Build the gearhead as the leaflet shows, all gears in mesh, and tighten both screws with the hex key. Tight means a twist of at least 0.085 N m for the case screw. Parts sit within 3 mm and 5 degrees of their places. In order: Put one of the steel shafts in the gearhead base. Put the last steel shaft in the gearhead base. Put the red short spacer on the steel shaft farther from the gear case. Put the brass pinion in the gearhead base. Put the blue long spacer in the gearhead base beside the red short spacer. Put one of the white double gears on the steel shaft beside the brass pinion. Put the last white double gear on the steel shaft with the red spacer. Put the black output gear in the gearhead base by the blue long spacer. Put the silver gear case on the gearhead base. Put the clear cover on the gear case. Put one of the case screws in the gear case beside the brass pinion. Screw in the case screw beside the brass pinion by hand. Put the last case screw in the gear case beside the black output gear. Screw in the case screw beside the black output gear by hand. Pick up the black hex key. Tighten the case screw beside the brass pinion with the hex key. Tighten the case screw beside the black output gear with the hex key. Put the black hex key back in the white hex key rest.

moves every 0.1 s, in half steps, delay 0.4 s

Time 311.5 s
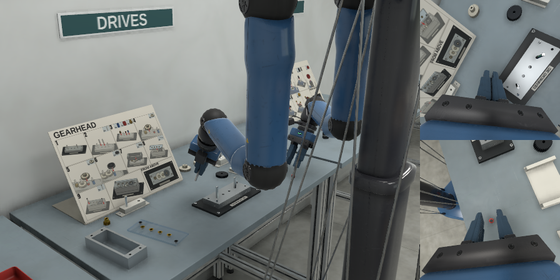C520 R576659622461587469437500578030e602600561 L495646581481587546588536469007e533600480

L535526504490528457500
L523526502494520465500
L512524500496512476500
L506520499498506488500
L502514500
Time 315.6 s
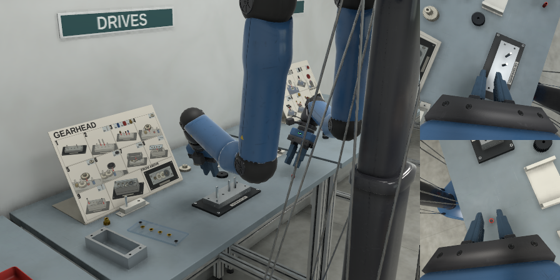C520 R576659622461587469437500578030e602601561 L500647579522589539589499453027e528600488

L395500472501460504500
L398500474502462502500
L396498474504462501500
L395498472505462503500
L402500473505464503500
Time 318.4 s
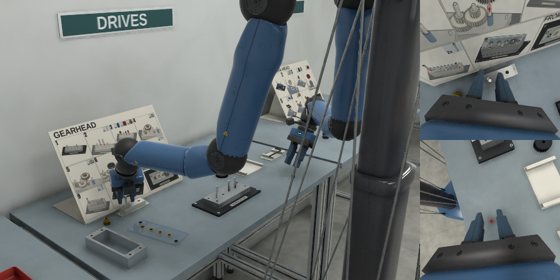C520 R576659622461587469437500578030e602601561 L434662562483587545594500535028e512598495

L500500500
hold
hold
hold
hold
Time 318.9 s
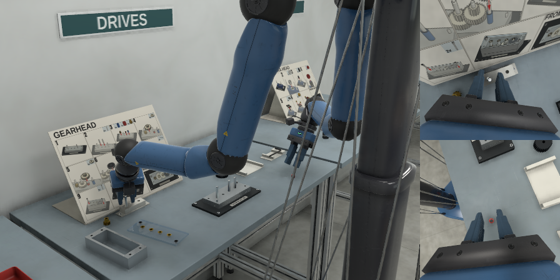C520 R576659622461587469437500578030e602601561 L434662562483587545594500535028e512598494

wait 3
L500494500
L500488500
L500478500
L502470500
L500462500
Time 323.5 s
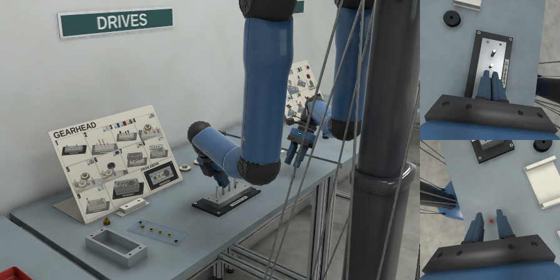C520 R576659622461587469437500578030e602601561 L513657578532587537576500435007e530600486

L500508500
L500506500
hold
hold
R502506500 L500500500502500502515
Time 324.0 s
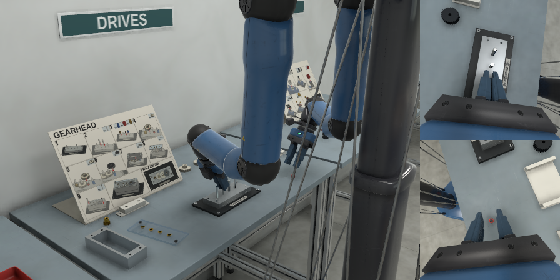C520 R576659622461587469437500578030e602600561 L513659578532587537576500435007e530600486

R502512500 L500500500502500502513
R504524501 L500500500500500500500
R504534501
R502534502
R502532500
R502522500 L500494500
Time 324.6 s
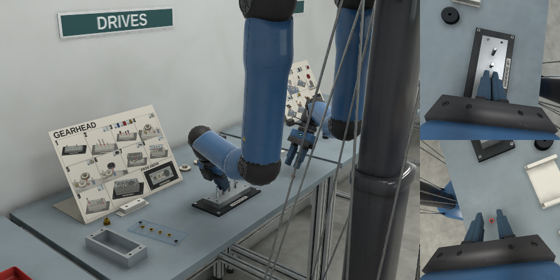C520 R576660622461587469437500578030e602601561 L513660578531587537576501435007e530600485

R500512500500500500476 L500484498
L500472498
L500462500
L500458500
L500460500
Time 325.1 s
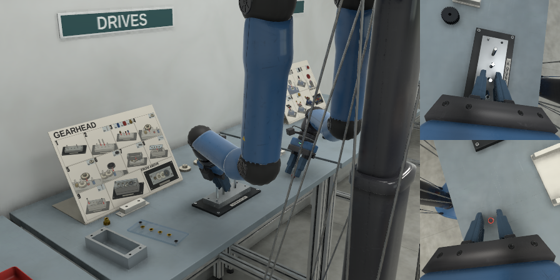C520 R577669622461586469437500578030e602601563 L513659579531587537576500435020e530600486

L500470500
L500480500
hold
hold
hold
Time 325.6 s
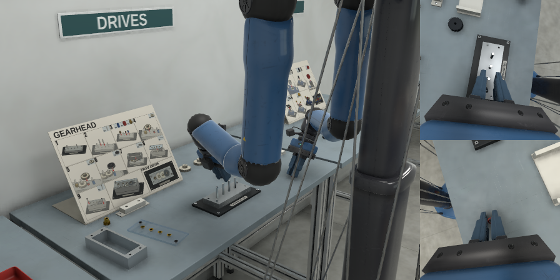C520 R576669622461586468437500578012e602601563 L513650578531587537576501435020e530601485

R500492500 L489500496498496500518
R500482498 L474502490496490501500
R493468493 L450504481496482503500
R481460487 L430506472494472503500
R461460473500496500500 L413506467492466503500
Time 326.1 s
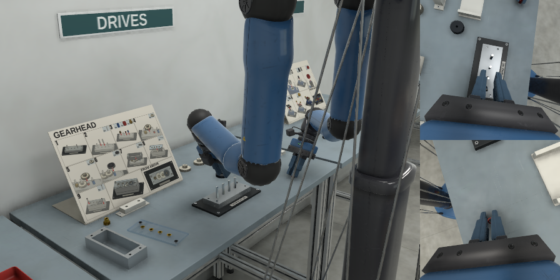C520 R576669622461586468437500578012e602601563 L512647578531587537576500435020e530601485

R440464460500494500500 L402508463492462503500
R426472448500494500500 L400508463494458503500
R414478442498494502500 L400508463494458503500
R410480439498492502500 L400508461496458503500
R410480441498492502500 L400508461497458505500
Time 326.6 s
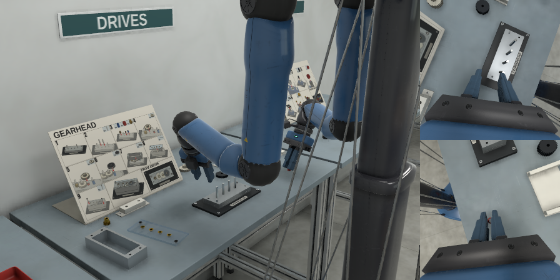C520 R570660618462587468436500577012e603600559 L494648571520590538589499455038e530601485

R410480441498494502500 L398508461499458504500
R410478439498494502500 L398506463501458504500
R410478439500492502500 L400506461503458504500
R412480441500492502500 L398506461505458503500
R415484444498494502500 L398506461507458503500
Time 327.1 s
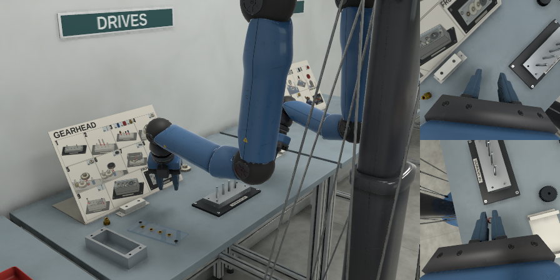C520 R546654602465587465430501572012e608600554 L466651561502592540600500494038e527600486

R422490449498494502500 L400506463507460503500
R443500464 L409510466507464503500
R463510476498498500500 L419514470507468503500
R482514489 L441516478507476503500
R496514499 L465518488505486503500
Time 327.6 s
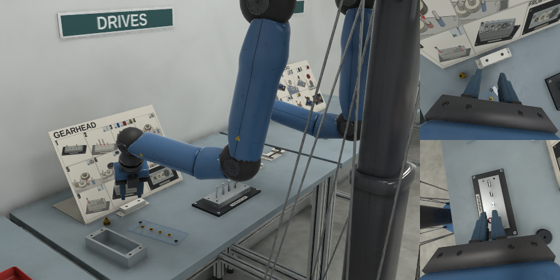C520 R522649586467587463426500567012e607600560 L438653550484590542594501533038e519599489

L485518495502494502500
L496512499
R500500500 L500506500
hold
hold
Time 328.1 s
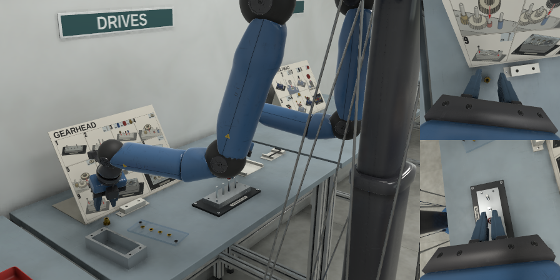C520 R515652581467586462425501566012e603601563 L421658544474587542585500553038e511598491

hold
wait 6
R502502500500498502500
R502504500
R502508500
R500510500
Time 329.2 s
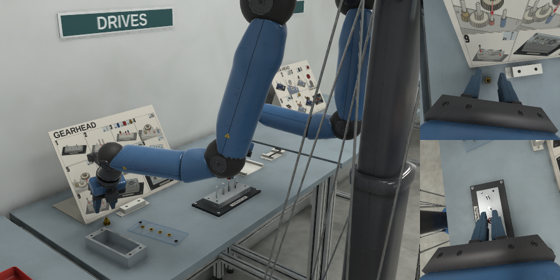C520 R515652581467587462425500566012e603601563 L421659544474587542585500553038e510598491

R500510500
R500510500
R500512500
R500510500
R500510500
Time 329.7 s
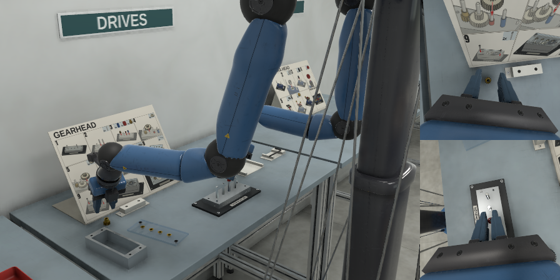C520 R515654581467586462424500565012e604601563 L421659544474587542585500553038e510598491

R502510500
R500510500
R500510500
R500510500
R500510500
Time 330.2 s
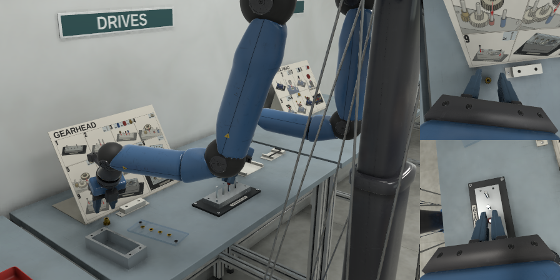C520 R515657581467586462424500565012e603601563 L421659544474587542585500553038e510598491

R500510500
R500510500
R500510500
R500510500
R500510500
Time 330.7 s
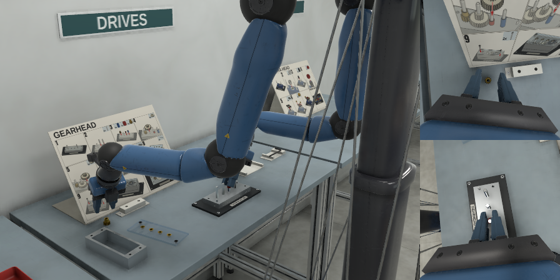C520 R515660581467586462424500565012e603601563 L421659544474587542585500553038e510598491

R500508500
hold
hold
R500500500500500500514 L502504500
R500500500500500500511 L502512500
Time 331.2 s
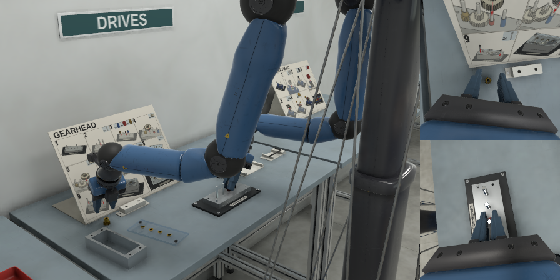C520 R515663581467586462424500565012e603601564 L421659544474587542585500553038e510598491

L502524500500498500500
L502534500
L502536498498500500500
L502530498
R500492500 L502522500
R502482500 L500512500500500500472
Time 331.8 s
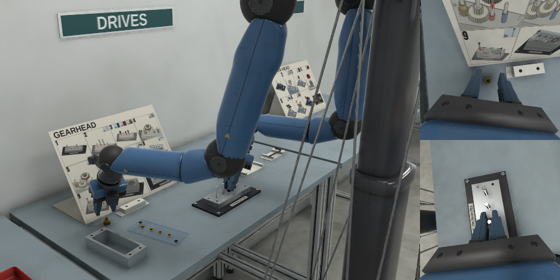C520 R515663581467586462424500565012e603601564 L421662544473587542584500554038e510598491

R502466500 L500504500
R500452500
R500446500
R502450500
R502464500
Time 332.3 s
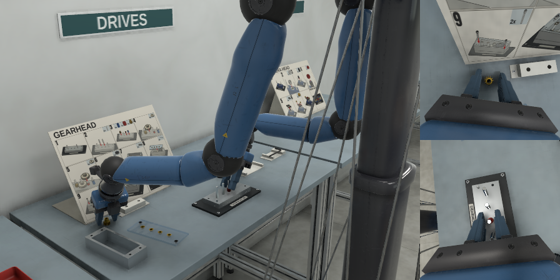C520 R515661581467586462424500565023e603601563 L422669544473587541584500554038e509597491

R500476498
hold
R500496500
hold
hold
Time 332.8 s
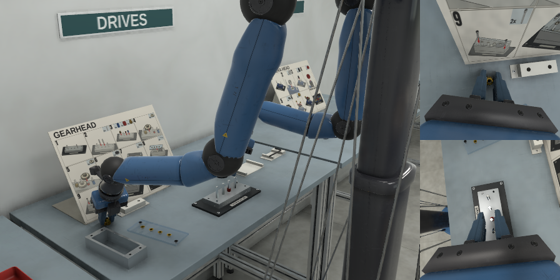C520 R516648581467586462424499565023e604601563 L422669544473587541584500554019e509597491

R500502514502506498507 L500492500
R502502532501512496500 L502484500
R504504558503522493500 L506472501500502500500
R505506584505532491500 L515464505498506498500
R506506603505538491500 L535464514496514499500
R508506610505542491500 L557468522494524499500
